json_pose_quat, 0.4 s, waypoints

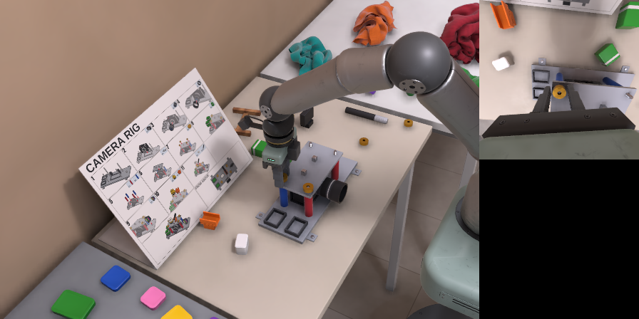R 504 140 111, 0 0 -100, 19 -98 0, 33. Base. Camera -24 941 1063, 47 -57 -68, -83 -55 -10
{"arm": {"position": [0.504, 0.140, 0.111], "rotation": [0.001, -0.996, -0.094, 0.001], "gripper": 0.033}, "base": [0.000, 0.000, 0.000]}

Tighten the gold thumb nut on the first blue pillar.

{"arm": {"rotation": [0.002, -0.980, -0.200, 0.001]}}
